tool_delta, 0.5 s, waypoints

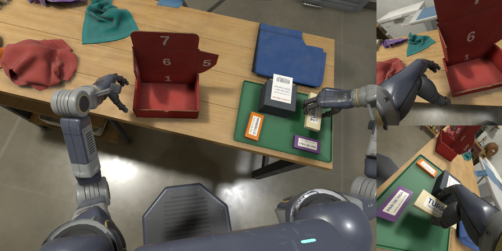R 505 749 315, 0 100 0, -95 0 31, 47, tips 15 14 125, 24 76 125, 6 76 125, -10 41 57, -22 41 52. L -187 705 346, 37 93 1, 14 -4 -99, 88, tips 15 5 124, 24 -98 126, 6 -98 125, -10 -41 66, -22 -39 60. Base. Camera 1610, 4 95 32, 100 -5 0

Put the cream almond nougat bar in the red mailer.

R513600443501499538485t501512498i499493499m500495499r500500500l500501499 L500500500500500500499t500500500i500500500m500500500r500500500l500500500 B500500500
